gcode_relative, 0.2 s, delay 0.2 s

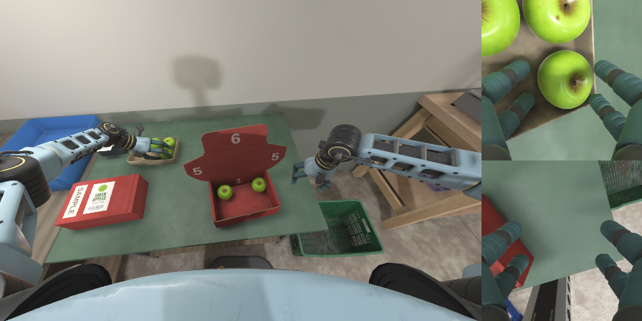R 394 -236 134, 8 2 -100, -28 -96 -4, 70, tips 18 -43 131, 19 43 131, -19 43 131, -19 -43 131. L 584 362 48, 27 -50 -82, -6 -86 50, 57, tips 19 37 131, 19 -37 131, -19 -36 131, -19 36 131. Base. Head 0 55. Camera 127 0 641, 57 0 -82, 0 -100 0

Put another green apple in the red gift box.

T1 G91 G1 X0.0 Y0.0 Z0.0 A0.0 B0.0 C0.0 S70.3
T2 G91 G1 X0.0 Y0.0 Z0.0 A0.0 B0.0 C0.0 S57.6
